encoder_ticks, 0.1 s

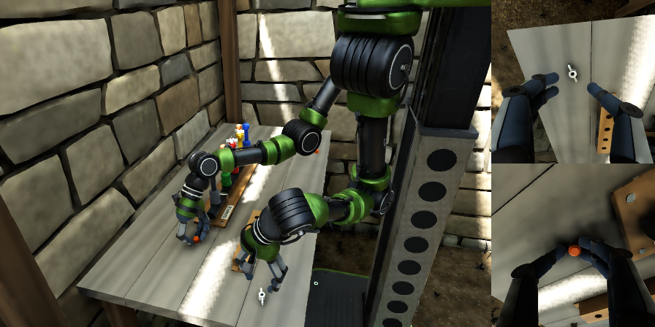R joints -46 32 66 14 -60 158, 511 255 817, 0 0 -100, -42 -91 1, 19, tips 0 -20 145, 12 17 147, -12 17 147. L joints 58 -21 138 37 -98 123, 269 398 868, 0 0 -100, 98 -18 0, 43, tips 0 30 146, 12 -29 147, -12 -29 147. Torso joints 591. Base. Camera 133 889 1476, 27 -83 -50, -96 -28 -5
1527,2410,2797,2210,1363,3842,19,0,-20,145,12,17,147,-12,17,147,2708,1809,3621,2471,931,3452,43,0,30,146,12,-29,147,-12,-29,147,591,0,0,2048

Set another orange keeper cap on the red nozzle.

1527,2410,2796,2210,1363,3842,10,0,-15,145,12,10,147,-12,11,147,2708,1793,3585,2467,975,3420,43,0,31,145,12,-29,147,-12,-29,147,591,0,0,2048
